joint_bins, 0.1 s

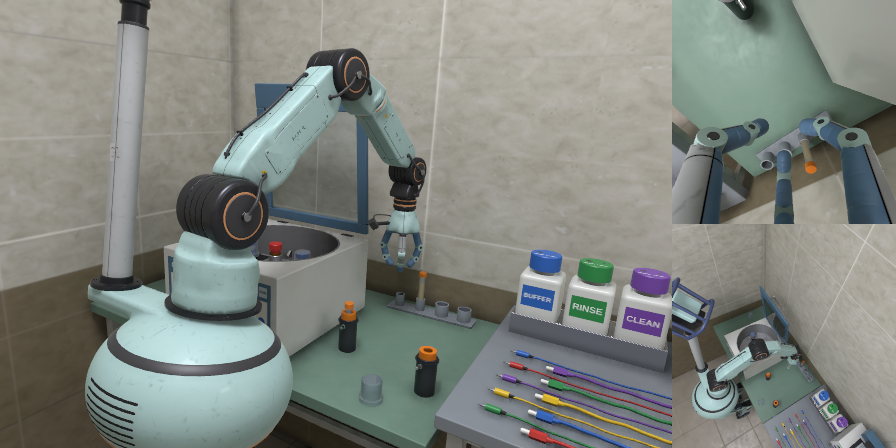R joints 9 36 90 2 46 -36, 528 -88 890, 0 0 -100, 90 44 0, 41, tips 0 -28 146, 24 14 146, -25 14 146. Torso joints 267. Base. Camera -601 -596 1296, 82 52 -24, 54 -84 4

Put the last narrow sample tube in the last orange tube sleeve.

128 142 100 128 142 143 74 128 128 128 128 128 128 128 128 128 128 128 128 128
